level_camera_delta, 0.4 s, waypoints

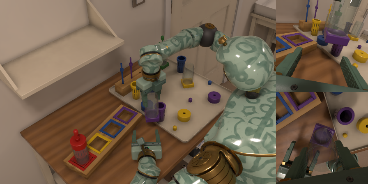R 23 824 891, 0 100 0, 78 0 62, 54. L -3 933 813, -1 13 99, 100 0 1, 78. Base. Camera 1017, -2 66 75, 100 4 0

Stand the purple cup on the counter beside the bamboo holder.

R484581492499483501490 L510500506500502500500 B500500500
